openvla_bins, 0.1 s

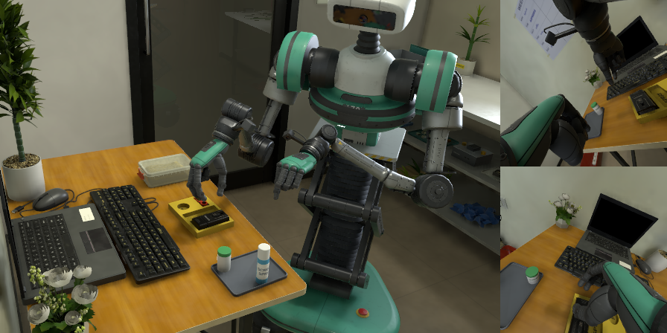R -100 69 1249, 10 97 22, -89 19 -41, 32, tips 15 23 124, 24 70 126, 7 71 126, -10 40 66, -22 39 59. L 72 76 1282, -37 93 1, 50 19 84, 0, tips 21 -44 80, 17 -47 124, 6 -44 74, -10 -41 66, -22 -38 60. Base. Camera 760, 5 -89 -45

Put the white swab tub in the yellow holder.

132 139 114 122 132 127 86 128 128 128 128 128 128 128 128 128 128 128 128 128 128 128 128 128 128 128 128 128 0 128 128 128 128 128 128 128 128 128 128 128 128 128 128 128 128 128 128
